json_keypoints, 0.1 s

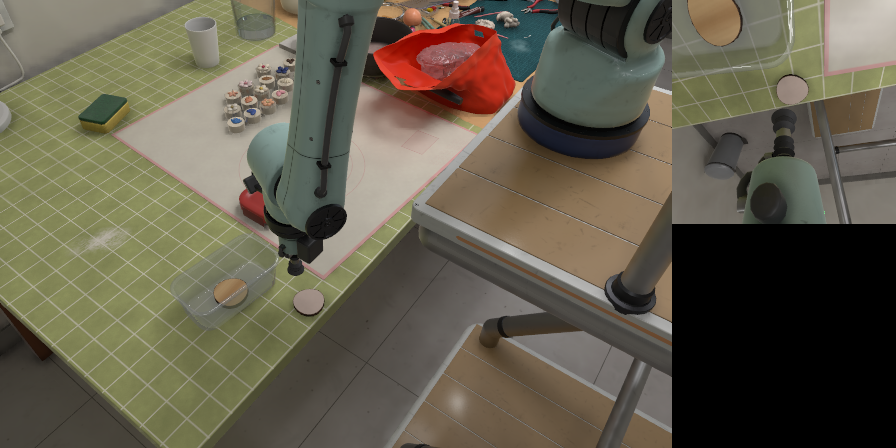R 491 322 834, 0 0 -100, 0 -100 0, 40. Camera 137 684 1455, 42 -55 -72, -80 -61 -1
{"arm": {"points": [490.4, 321.4, 953.7, 491.0, 351.8, 833.8, 491.0, 291.8, 833.6]}}

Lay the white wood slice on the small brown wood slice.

{"arm": {"points": [478.8, 314.4, 924.8, 479.2, 344.8, 804.9, 479.2, 284.8, 804.8]}}
